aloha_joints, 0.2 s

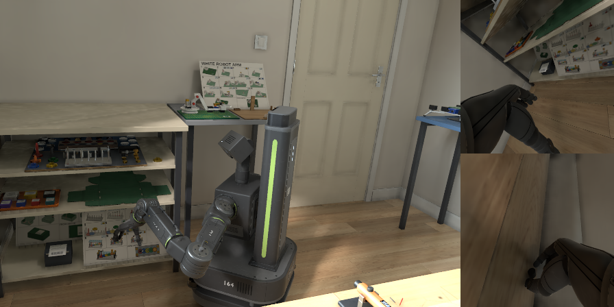R joints 0 38 42 41 66 -23 -100, 313 -756 13, -1 -65 -76, 100 -3 1, 13, tips 13 21 105, 13 57 106, 5 37 62, -8 33 55, -18 32 50. L joints -61 74 81 131 80 -76 26, 379 401 396, 0 0 -100, -100 0 0, 81, tips 13 10 103, 18 -89 104, 3 -90 105, -11 -90 102, -24 -88 86. Torso joints 46. Base. Camera -449 1550 1205, 33 -90 -29, -93 -36 6
[-1.069, 1.300, 1.409, 2.285, 1.403, -1.320, 0.461, 1.00, 0.013, 0.010, 0.103, 0.018, -0.089, 0.104, 0.003, -0.090, 0.105, -0.011, -0.090, 0.102, -0.024, -0.088, 0.086, 0.002, 0.657, 0.739, 0.711, 1.151, -0.407, -1.742, 0.16, 0.013, 0.021, 0.105, 0.013, 0.057, 0.106, 0.005, 0.037, 0.062, -0.008, 0.033, 0.055, -0.018, 0.032, 0.050, 0.046, 0.000, 0.000, 0.000]

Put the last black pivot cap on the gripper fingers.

[-1.069, 1.300, 1.410, 2.285, 1.402, -1.320, 0.461, 1.00, 0.013, 0.010, 0.103, 0.018, -0.089, 0.104, 0.003, -0.090, 0.105, -0.011, -0.090, 0.102, -0.024, -0.088, 0.086, 0.007, 0.656, 0.739, 0.700, 1.164, -0.403, -1.760, 0.17, 0.013, 0.021, 0.105, 0.013, 0.057, 0.106, 0.005, 0.037, 0.062, -0.008, 0.033, 0.054, -0.018, 0.032, 0.050, 0.046, 0.000, 0.000, 0.000]
